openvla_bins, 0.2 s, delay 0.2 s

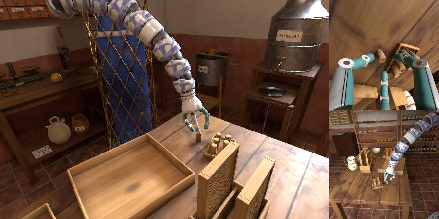R 148 85 824, 32 91 26, 73 -6 -68, 52, tips 0 -34 146, 29 17 147, -29 17 147. Camera 539, -5 -88 -48

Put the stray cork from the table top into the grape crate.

128 134 131 128 128 128 95 128 128 128 128 128 128 128 128 128
